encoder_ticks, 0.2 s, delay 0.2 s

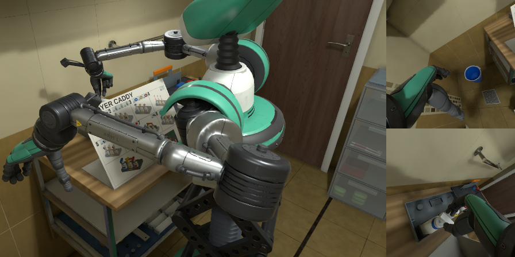R joints 98 23 -98 71 63 -104 118, 596 -182 209, -1 -1 -100, 30 -95 1, 23, tips 15 28 125, 25 65 125, 7 66 125, -10 42 56, -22 41 51. L joints 75 132 -56 132 109 -59 6, 301 438 335, -1 0 -100, -100 0 1, 96, tips 15 12 123, 21 -106 124, 4 -106 125, -12 -107 122, -28 -104 102. Torso joints 295. Base. Camera -162 834 797, 27 -81 -52, -94 -34 4
3161,2311,936,2861,2764,862,3387,23,15,28,125,25,65,125,7,66,125,-10,42,56,-22,41,51,2899,3547,1412,3551,3286,1380,2116,96,15,12,123,21,-106,124,4,-106,125,-12,-107,122,-28,-104,102,295,0,0,2048

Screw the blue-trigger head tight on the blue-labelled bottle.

3178,2500,926,3095,2699,1142,3010,33,15,23,124,24,70,125,6,70,125,-10,40,65,-21,39,58,2897,3546,1408,3552,3284,1383,2116,96,15,12,123,21,-106,124,4,-106,125,-12,-107,122,-28,-104,102,296,0,0,2048
